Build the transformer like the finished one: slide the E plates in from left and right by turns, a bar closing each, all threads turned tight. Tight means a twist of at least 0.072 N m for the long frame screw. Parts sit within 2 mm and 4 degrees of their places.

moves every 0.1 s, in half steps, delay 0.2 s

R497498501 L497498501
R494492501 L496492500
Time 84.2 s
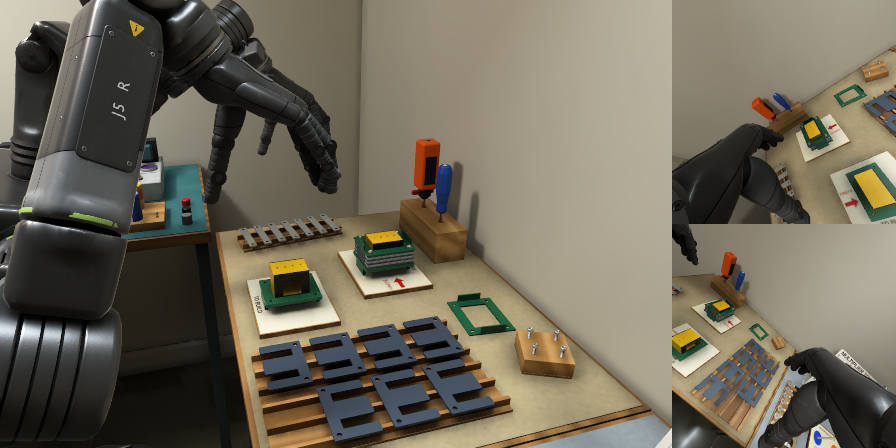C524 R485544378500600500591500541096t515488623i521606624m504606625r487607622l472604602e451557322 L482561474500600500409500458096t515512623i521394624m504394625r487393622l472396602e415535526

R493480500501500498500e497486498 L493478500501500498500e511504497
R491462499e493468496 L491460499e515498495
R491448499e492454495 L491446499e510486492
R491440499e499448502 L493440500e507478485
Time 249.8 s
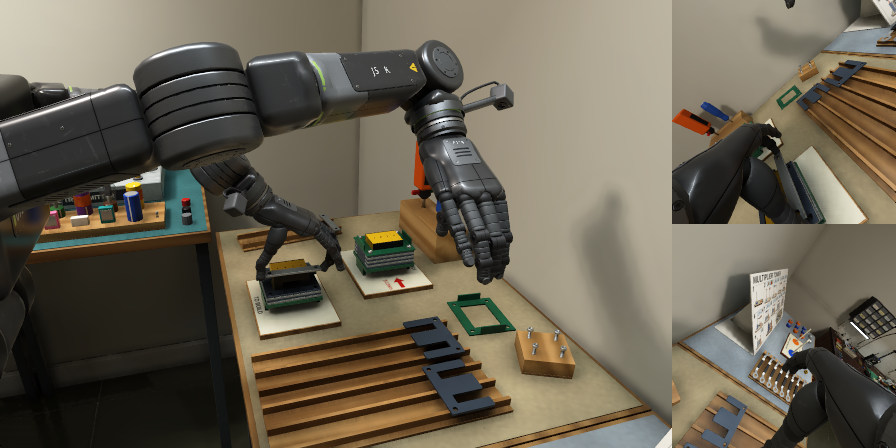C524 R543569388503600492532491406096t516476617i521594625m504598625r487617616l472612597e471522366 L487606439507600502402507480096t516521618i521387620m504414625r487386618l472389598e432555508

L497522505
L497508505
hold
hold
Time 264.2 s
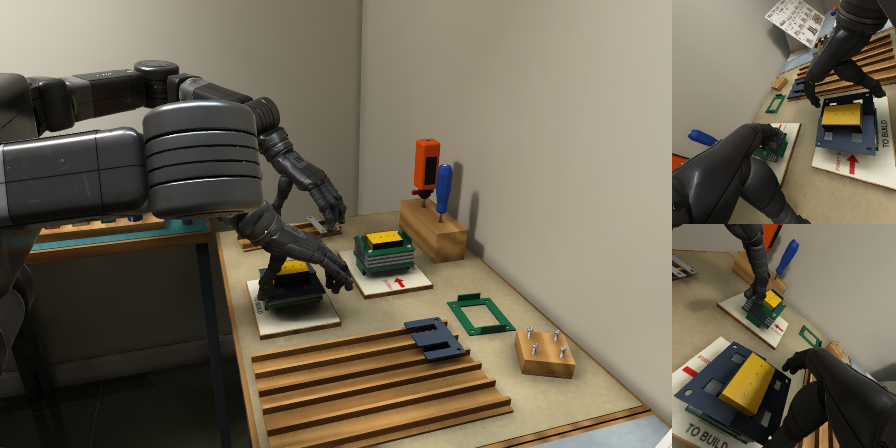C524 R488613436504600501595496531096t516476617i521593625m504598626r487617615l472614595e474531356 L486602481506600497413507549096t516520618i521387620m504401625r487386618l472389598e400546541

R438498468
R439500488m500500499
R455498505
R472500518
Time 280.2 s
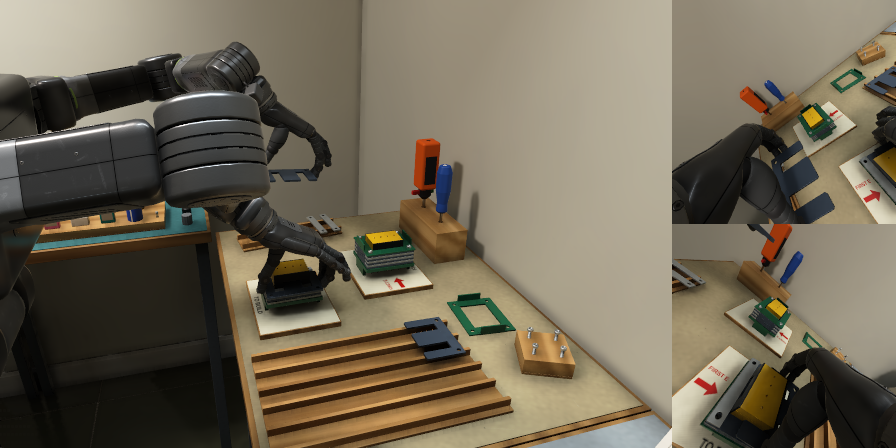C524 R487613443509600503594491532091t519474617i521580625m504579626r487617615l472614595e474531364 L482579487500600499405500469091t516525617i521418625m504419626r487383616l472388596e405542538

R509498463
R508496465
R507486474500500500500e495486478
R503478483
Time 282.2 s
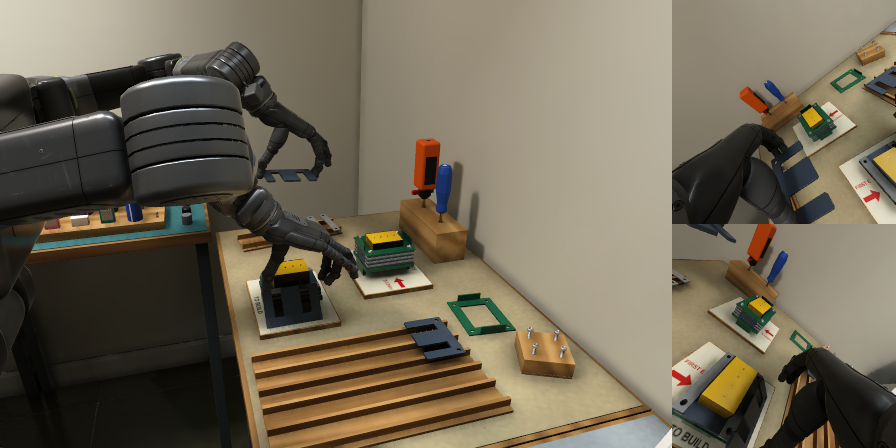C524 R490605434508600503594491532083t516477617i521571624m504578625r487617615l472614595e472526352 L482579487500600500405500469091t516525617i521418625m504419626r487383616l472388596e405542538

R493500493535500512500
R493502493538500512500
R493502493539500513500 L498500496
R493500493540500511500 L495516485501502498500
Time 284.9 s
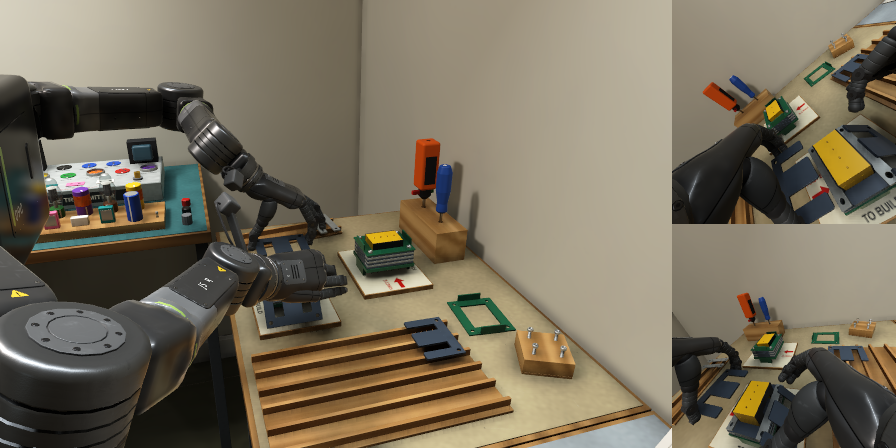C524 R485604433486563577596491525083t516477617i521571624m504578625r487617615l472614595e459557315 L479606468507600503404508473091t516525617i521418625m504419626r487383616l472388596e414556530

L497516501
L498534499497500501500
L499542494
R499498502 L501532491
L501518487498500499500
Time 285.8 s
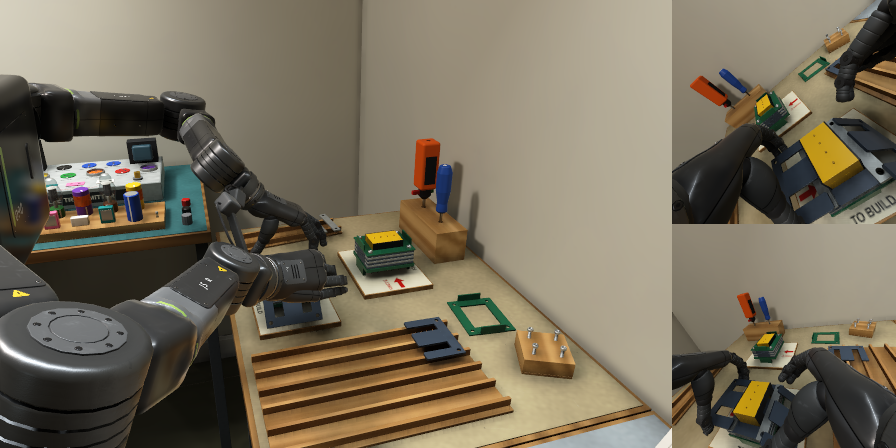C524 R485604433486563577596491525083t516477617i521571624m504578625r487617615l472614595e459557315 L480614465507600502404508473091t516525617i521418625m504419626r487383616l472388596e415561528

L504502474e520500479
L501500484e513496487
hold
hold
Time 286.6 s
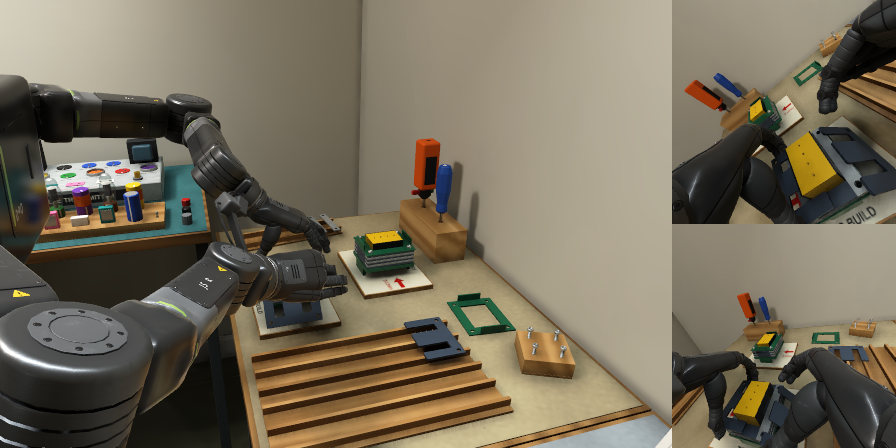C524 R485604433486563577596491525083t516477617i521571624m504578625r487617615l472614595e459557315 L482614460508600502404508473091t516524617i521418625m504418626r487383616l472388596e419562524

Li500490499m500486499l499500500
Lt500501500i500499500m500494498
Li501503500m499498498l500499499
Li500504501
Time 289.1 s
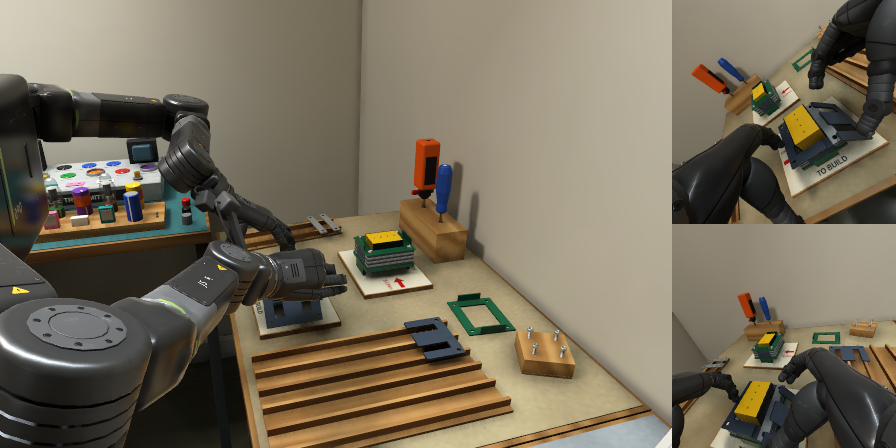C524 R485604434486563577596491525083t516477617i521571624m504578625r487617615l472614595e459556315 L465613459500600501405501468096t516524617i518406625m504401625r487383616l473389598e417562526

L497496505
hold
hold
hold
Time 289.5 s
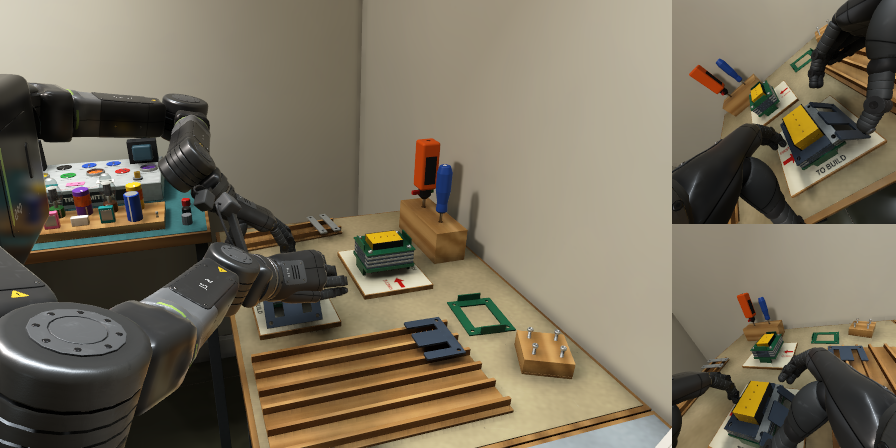C524 R485604433486562577597491525083t516477617i521571624m504578625r487617615l472614595e459557315 L465613458500600500405500469096t516524617i522407625m504401625r487383616l472389598e417562527

hold
L500500496
L502502489
hold
hold
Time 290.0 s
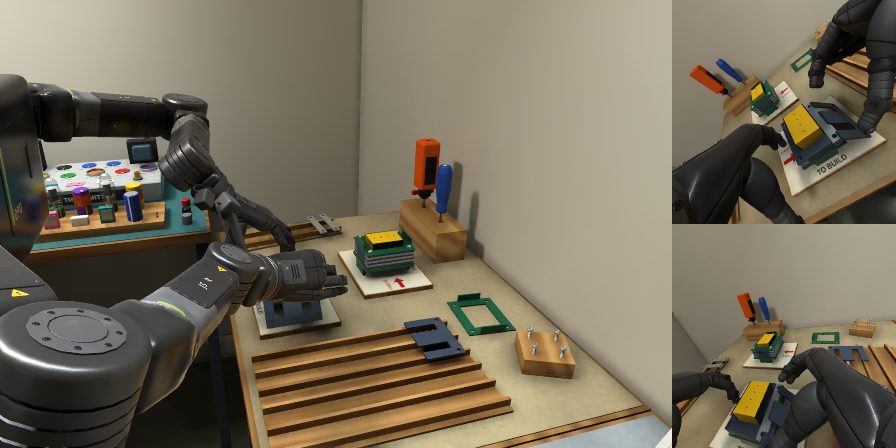C524 R485604433486563577596491525083t516477617i521571624m504578625r487617615l472614595e459556315 L465613458500600500405500470096t516524617i522407625m504401625r487383616l472389597e417562527

L497498505
L494496510
L495496511
L496496507
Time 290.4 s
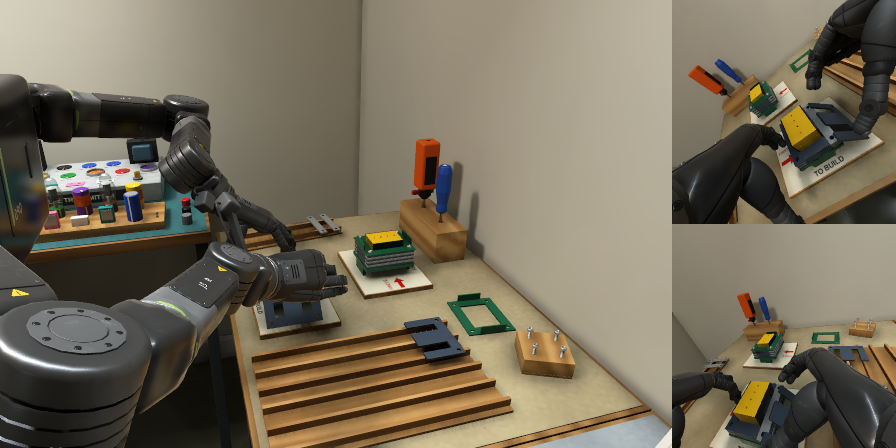C524 R485604433486563577596491525083t516477617i521571624m504578625r487617615l472614595e459556315 L465613458500600500405500469096t516524617i522407625m504401625r487383616l472389597e417563526

hold
hold
hold
R503524492t499516507i500530501m500522500r500485506l500490507 L499490502
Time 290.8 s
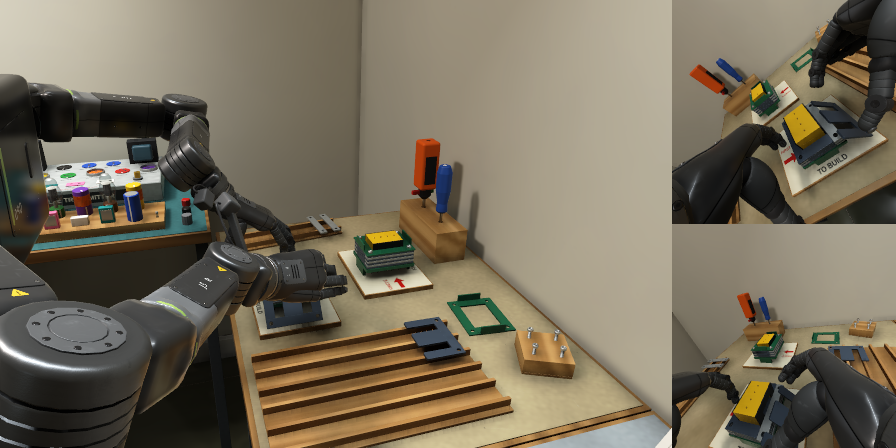C524 R485604433486563577596491525083t516477617i521571624m504578625r487617615l472614595e459556315 L465613459500600500405500470096t516524617i522407625m504401625r487383616l472389597e416562527

R507550485t499510505i500536499m500525501r500493505l500492506 L498482503
R509568478499502502500t500502500i500534494m500531495r500499501l500498501 L498470503e502478504
R508564479t500491495i500519492m500517495r500509496l500507495 L496458502
R504542486m500513494 L497438501
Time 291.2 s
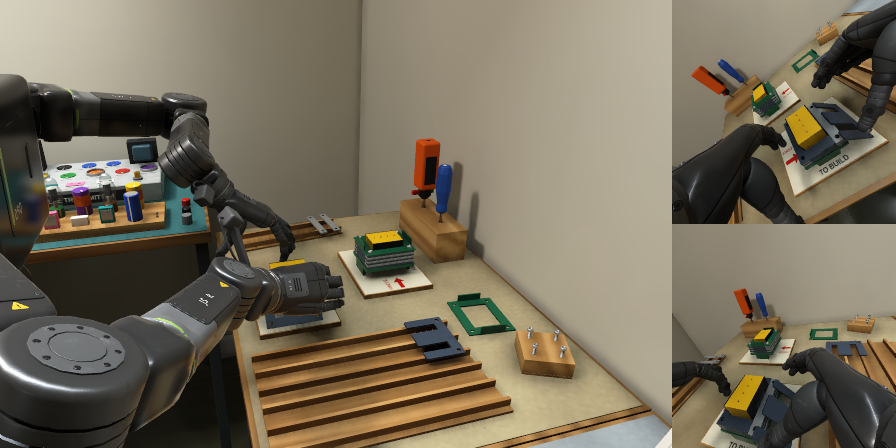C524 R486610431486563577596492525096t515487623i521602625m504599626r487609620l472607601e458560315 L465611459500600500405500470096t516524617i522407625m504401625r487383616l472389597e416562527

R501518494 L497426501
Ri500502499m500504498 L499424502
L499434502
L497458501
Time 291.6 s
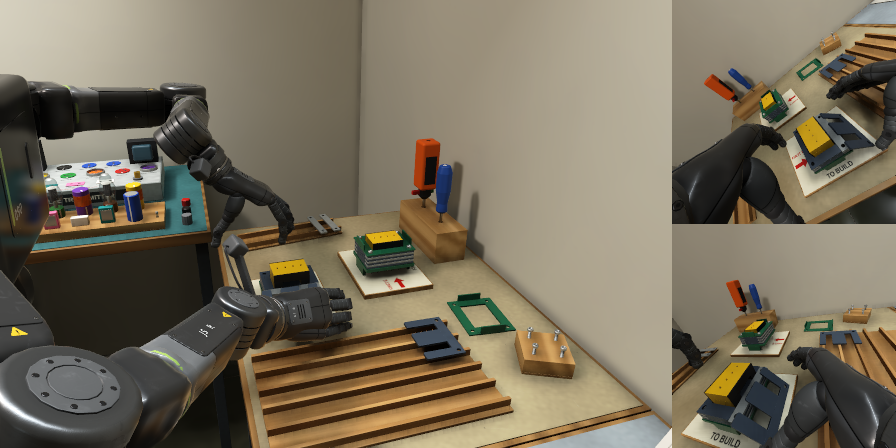C524 R488618429486563577597492524096t515478618i521615619m504615620r487617616l472614595e455565314 L465599459500600500405500469096t516524617i522407625m504401625r487383616l472389597e417556528

Le502484501
hold
hold
hold
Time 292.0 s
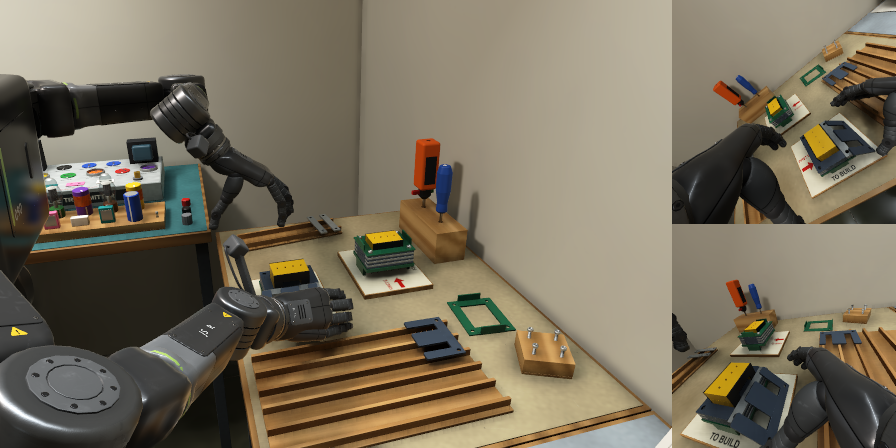C524 R488618429486563577597492524096t515478617i521616618m504616619r487617616l472614595e455565314 L465592459500600500405500470096t516524617i522407625m504401625r487383616l472389597e418551528

Ri500490505m500488504
Ri500484505m500486504
Ri500484505m500486503
Ri500486503m500487503
Ri500491502m500490502
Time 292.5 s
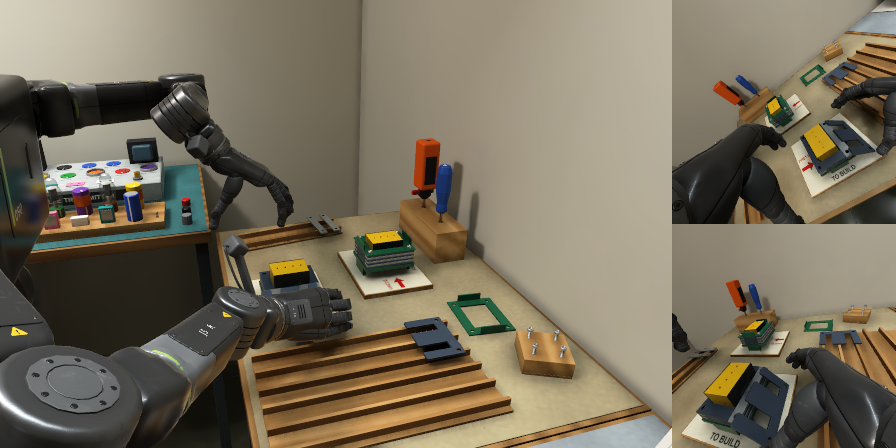C524 R488618429486563577597492524096t515478617i521607622m504607623r487617616l472614595e455565314 L465592459500600500405500470096t516524617i522407625m504401625r487383616l472389597e418550528

hold
hold
hold
hold
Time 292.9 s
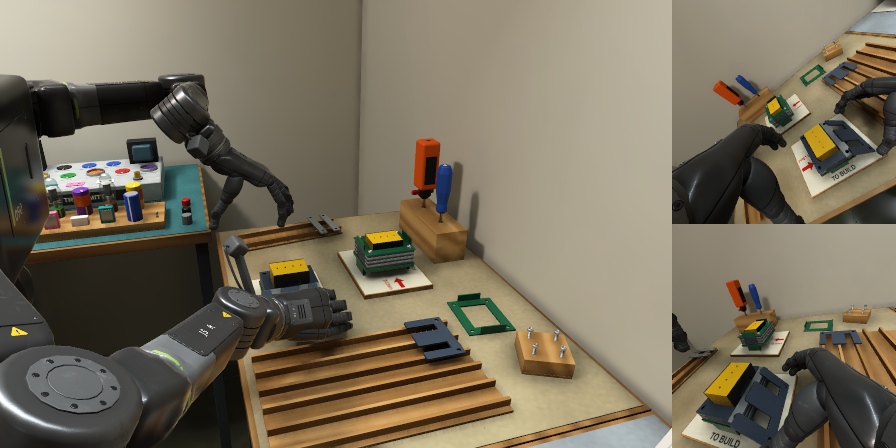C524 R488618429486563577597492524096t515478617i521593625m504594625r487617616l472614595e455565314 L465592459500600500405500470096t516524617i522407625m504401625r487383616l472389597e418550528

R495506511
R493514522e512510522
R493516526e515512526
R496512521e511512521
R497508512e504512509
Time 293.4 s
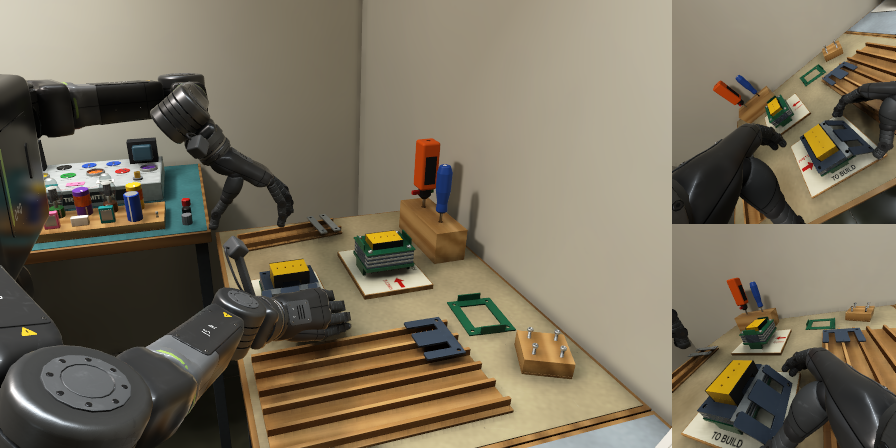C524 R487620431486563577597492524096t515478617i521592626m504593625r487617616l472614595e456567315 L465592459500600500405500469096t516524617i522407625m504401625r487383616l472389597e418550528

hold
hold
hold
R497498501i500487500m500488500
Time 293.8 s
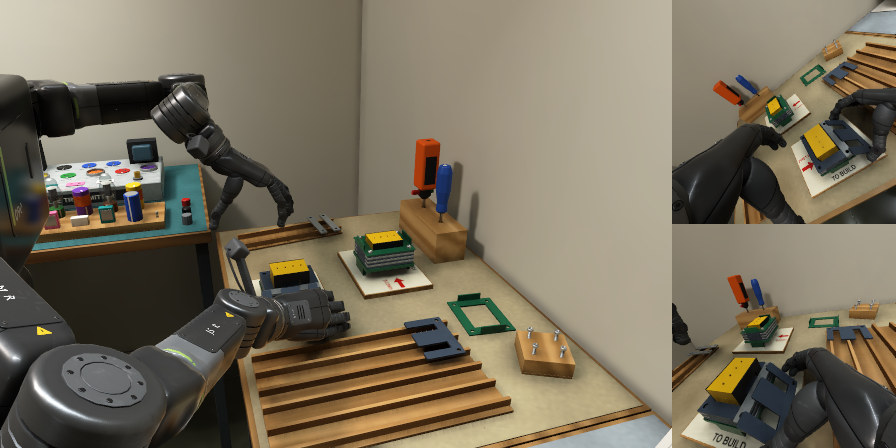C524 R487621434486563577597492524096t515478617i521592626m504593625r487617616l472614595e458568318 L465592459500600500405500470096t516524617i522407625m504401625r487383616l472389597e418550528

hold
Ri500489500m500489500
Ri500486499m500489499
Rm499489499
hold
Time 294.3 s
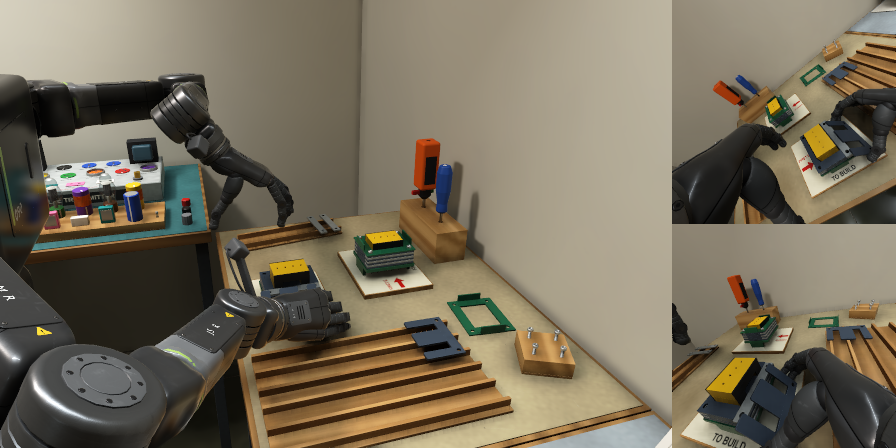C524 R487621434486563577597492524093t515477617i521584626m504584626r487617616l472614595e458568318 L465592459500600500405500470096t516524617i522407625m504401625r487383616l472389597e418550528

Rt499502501i499489499m500492499
hold
Rt498503501
hold
hold
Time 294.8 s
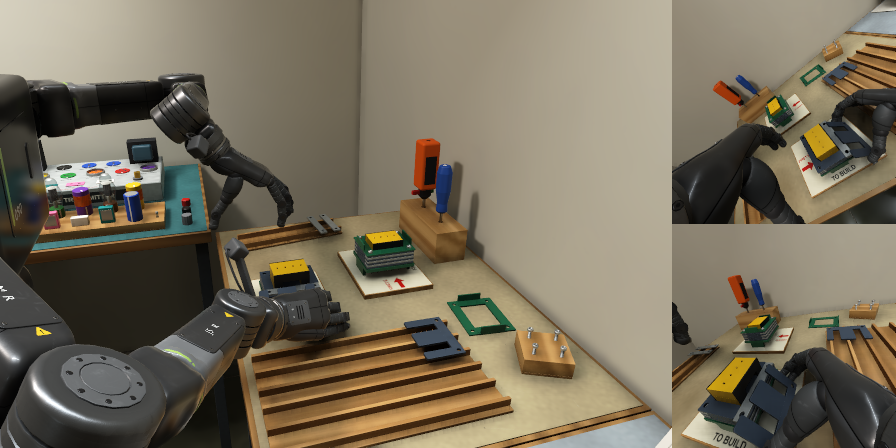C524 R487621434486563577597492524092t516475617i521582626m504581626r487617616l472614595e458568318 L465592459500600500405500470096t516524617i522407625m504401625r487383616l472389597e418550528

R500492500 Lt499492504i499482497m500488498r500505503l499502501
R499488497 Lt499495502i499480495m500485496r500503502l499500500
R499486497
R497486498 Ll499496497
R499468494 Ll500497498
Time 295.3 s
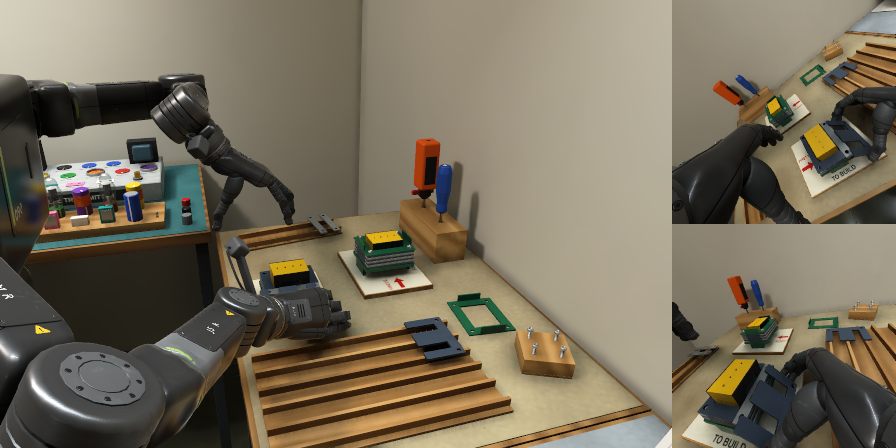C524 R487620433486563577597492524091t515475617i521582626m504582626r487617616l472614595e458568318 L465593459500600500405500470096t515519620i522390622m504389623r487386618l472391599e418550528

R505446489498500499500
R515434488492500497500 Ll500499499
R522436490483500497500
R536440495473498495500e529392525
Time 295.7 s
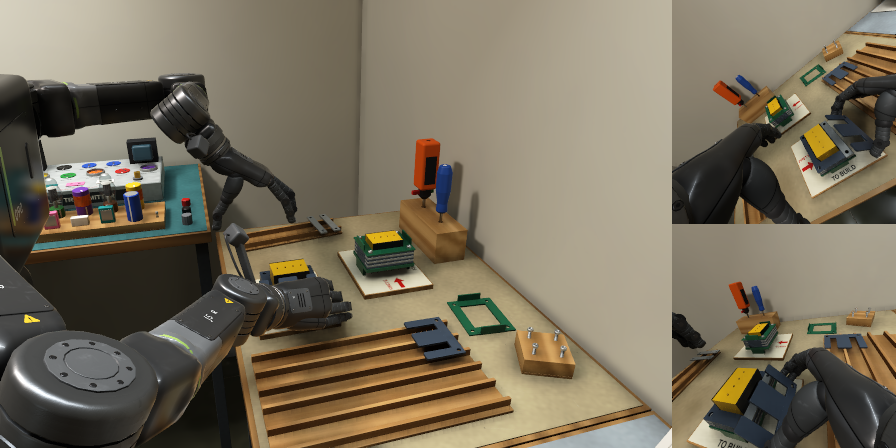C524 R488613432486563576597492524091t515475617i521582626m504582626r487617616l472614595e458564316 L465592459500600500405500470096t515519619i521387620m504387621r487386618l472389597e418550528

R546442498464498494500
R553442498458498492500
R554442496458500492500
R554440496459500491500e509392560
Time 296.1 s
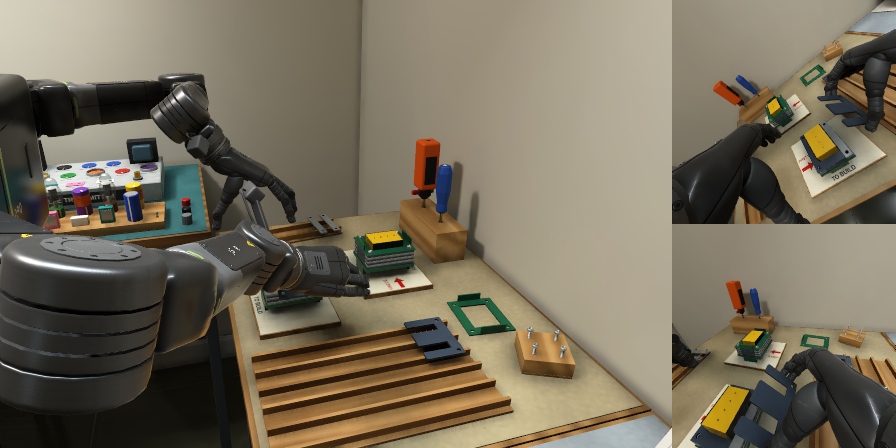C524 R496603430488577563596494526091t515475617i521582626m504582626r487617616l472614595e462545319 L465592459500600500405500470096t515519619i521387620m504387621r487386618l472389597e418550528

R553440498459500491500e505420555 L499500497500502500500
R552442500459498491500e505440553 L513510487501504498500
R552442500458498492500e504448557 L529524473502504497500
R552442500458498492500e502444565 L545540458500506496500
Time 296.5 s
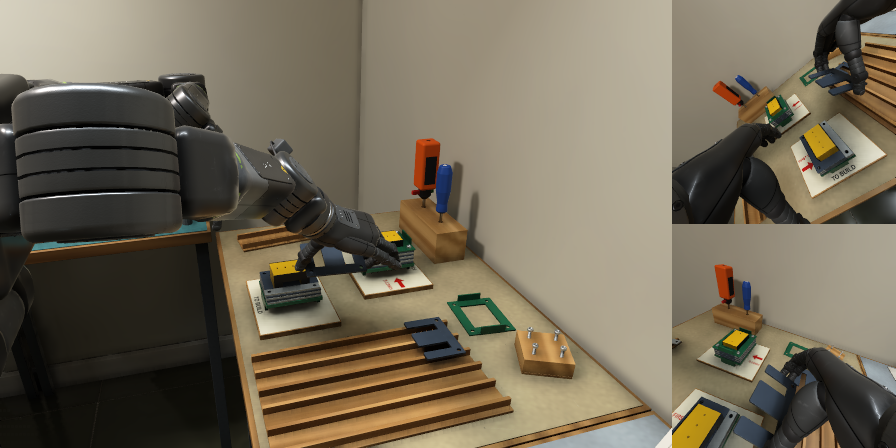C524 R507593428493592538596496528091t515475617i521582626m504582626r487617616l472614595e465524330 L465593459500600500405500470096t515519619i521387620m504387621r487386618l472389597e418550528

R550446499460500492500e501450567 L556552445501508494500
R548448499463500491500e500460564 L563558438501510494500
R540456499468498494500e500472557 L563556438503508492500
R523472500479498496500 L555550447501508494500
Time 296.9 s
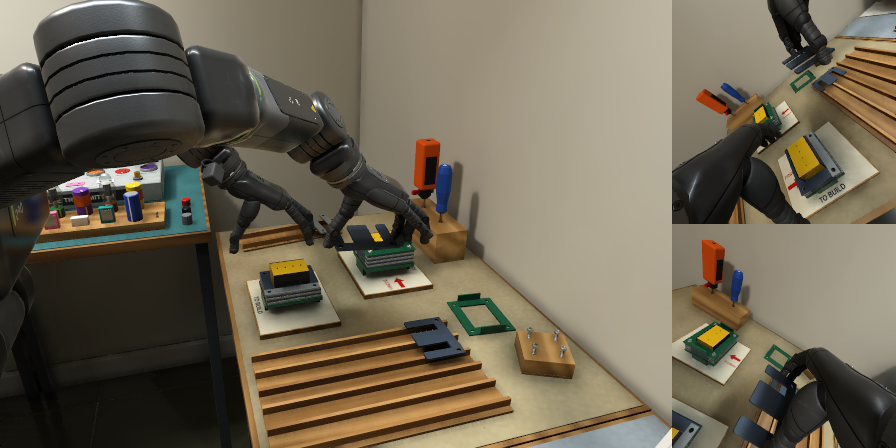C524 R518583427498599512596499530091t515475617i521582626m504582626r487617616l472614595e465513342 L475601450503600501403503475096t515519619i521387620m504387621r487386618l472389597e424554521

L543536458501506494500
L524520477
hold
hold
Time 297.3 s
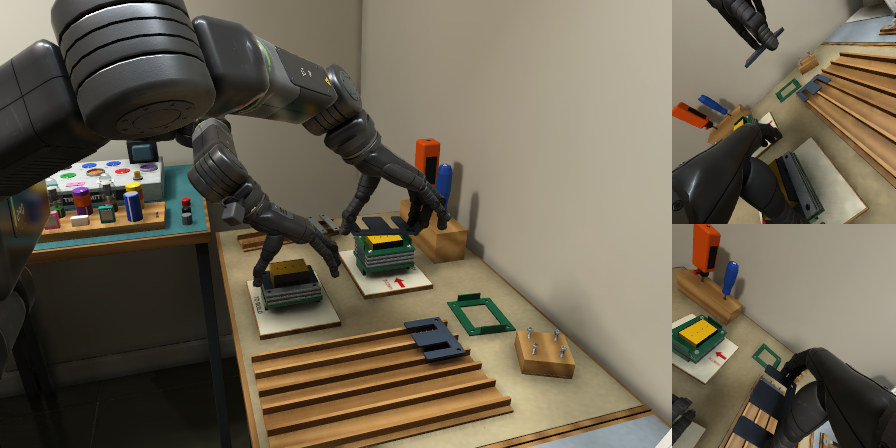C524 R522578426500600499595500531091t516475617i521582626m504582626r487617616l472614595e465509350 L485611441506600502402506479096t515519619i521387620m504387621r487386618l472389597e430560510

L497498501
L497498501
Lm500513504
hold
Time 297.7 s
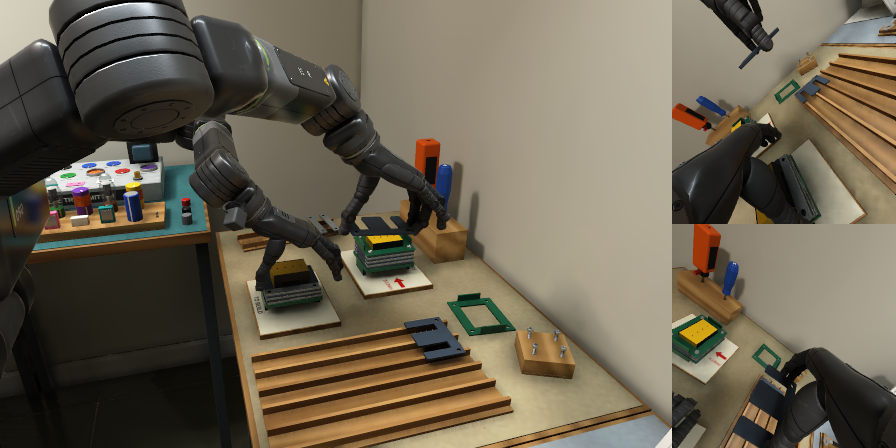C524 R522578426500600500595500531091t516475617i521582626m504582626r487617616l472614595e465509350 L486611440506600502402507479096t515519619i521387620m504387621r487386618l472389597e431561509

Lm500512503
hold
hold
hold
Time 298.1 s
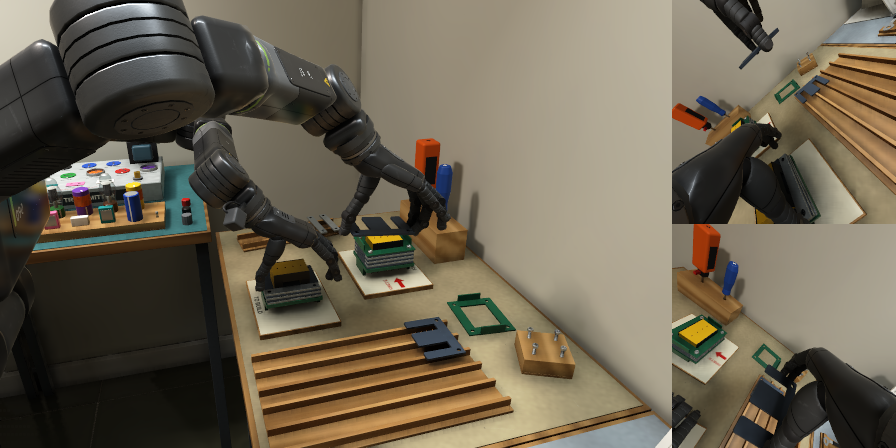C524 R522578426500600500595500531091t516475617i521582626m504582626r487617616l472614595e465509350 L486611440506600502402507479096t515519619i521387620m504400625r487386618l472389597e431561509

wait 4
L494510499500502500500
L489520498
L494520499498502499500
L503508502
L507500504
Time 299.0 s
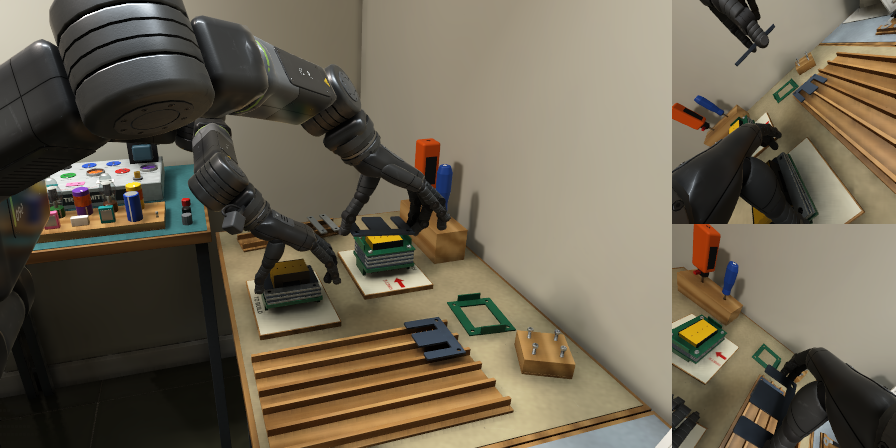C524 R522578426500600500595500530091t516475617i521582626m504582626r487617616l472614595e465509350 L485613440506600502402507480096t515519619i521387620m504401625r487386618l472389597e430562509

L505496503
hold
hold
L494498499
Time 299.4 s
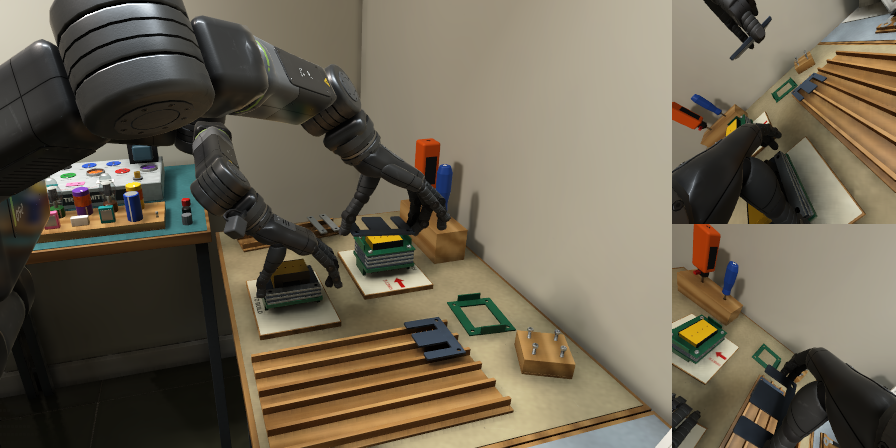C524 R522578426500600500595500530091t516475617i521582626m504582626r487617616l472614595e465509350 L486615440507600502402507481096t515519619i521387620m504401625r487386618l472389597e430563509

L489498498
L489498498
L493498500
hold
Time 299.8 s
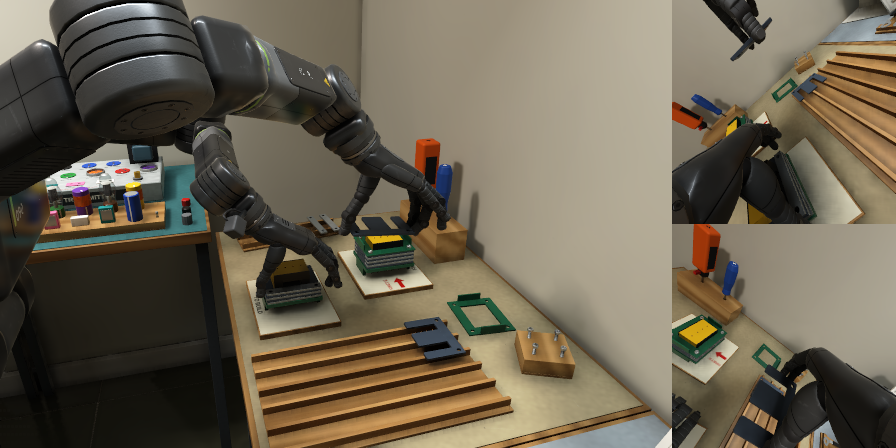C524 R522578426500600500595500531091t516475617i521582626m504582626r487617616l472614595e465509350 L486614440507600502402507481096t515520619i521387620m504401625r487386618l472389597e430563509

hold
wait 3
L497490501
L497480501e502482501
L498460511500506500500
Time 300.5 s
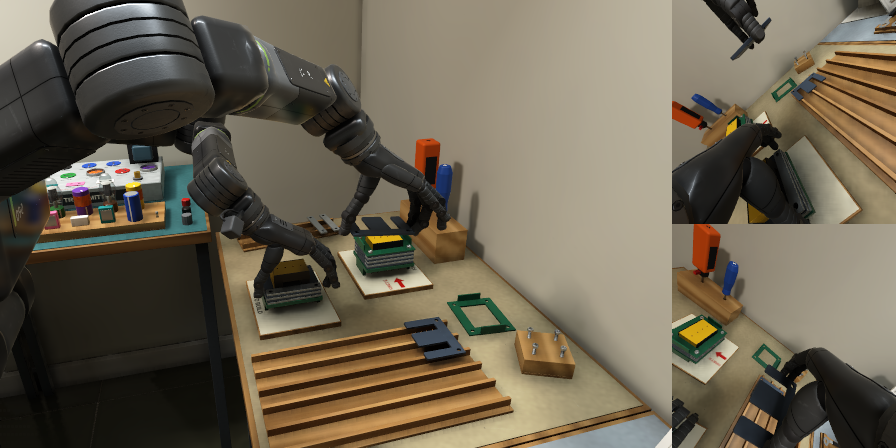C524 R522578426500600500595500531091t516475617i521582626m504582626r487617616l472614595e465509350 L485614440507600502402507481096t515520619i521387620m504401625r487386618l472389597e430563509

L500444523500512500500
L498428548500524500500
R494494501 L498424567500532500500
R476484504501500498500 L499440580501538498500
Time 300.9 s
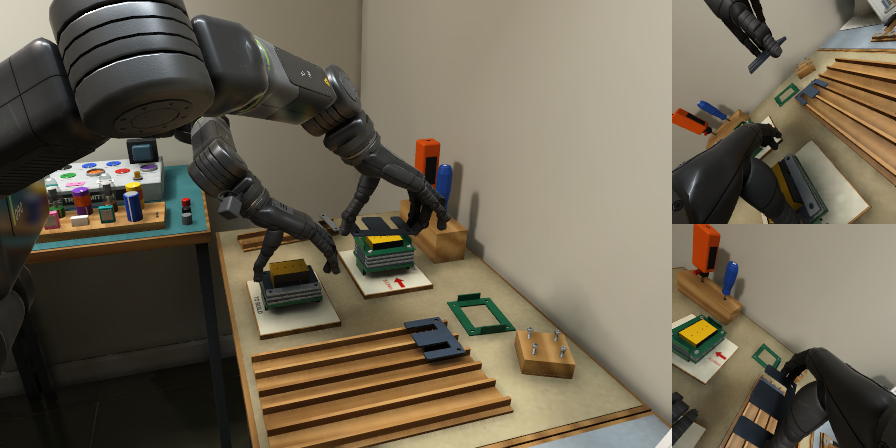C524 R522578426500600500595500531091t516475617i521582626m504582626r487617616l472614595e465509350 L485607442507600501401507486096t515520619i521387620m504401625r487386618l472389597e429558512

R454474509502500497500 L498466582500540500500
R430470513501498494500 L497486583500542500500e427486575
R420474514 L498496582498542499500e429490564
R430484510500498496500 L499506584500542500500e430496555
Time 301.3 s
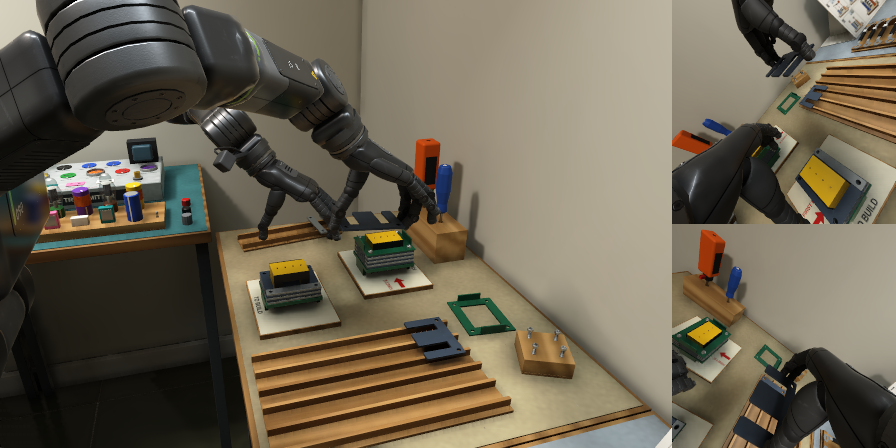C524 R517576427502600501595498530091t516475617i521582626m504582626r487617616l472614595e464507348 L485597458507600500401507512096t515520619i521387620m504401625r487386618l472389597e418552527

R448494508 L499514584500540500500e436502545
R448514508501498498500 L501522578500538500500e445506534
R440536509502498497500 L501524567499534497500e459510524
R445564508 L501514540499522497500
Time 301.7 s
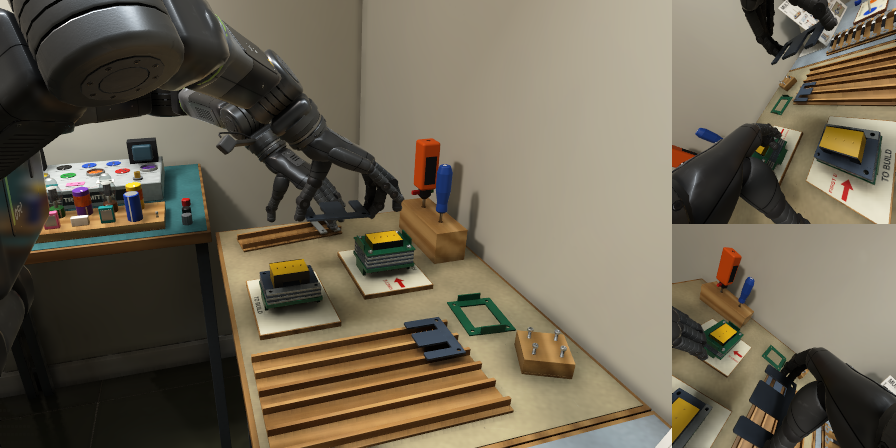C524 R505574429505600501595495532091t516475617i521582626m504582626r487617616l472614595e461502347 L485599474506600498408507538096t515520619i521387620m504401625r487386618l472389597e405551538

R456592506501498498500e530546519
R467604503e540568518
R471606501
R476588501501500498500
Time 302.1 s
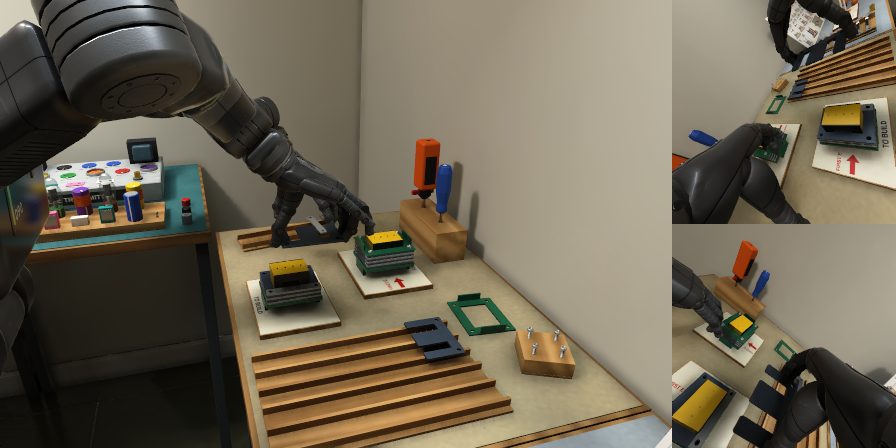C524 R495588431507600502594493533091t516475617i521582626m504582626r487617616l472614595e463505350 L485602481507600496414508550096t515520619i521387620m504401625r487386618l472389597e399552542

R480566502
R487536501
R494516499
hold
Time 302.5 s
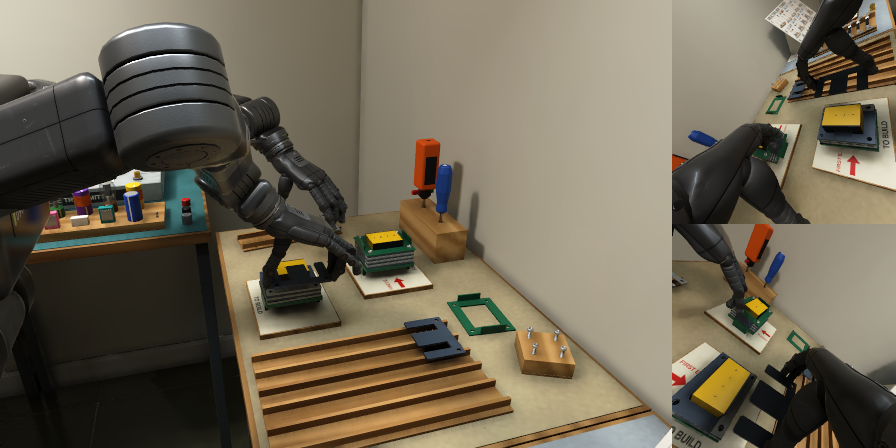C524 R491604432507600502594492533091t516475617i521582626m504582626r487617616l472614595e470518354 L486602481507600496414508550096t515520619i521387620m504401625r487386618l472389597e399552542

hold
hold
hold
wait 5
R499498497 L499498497
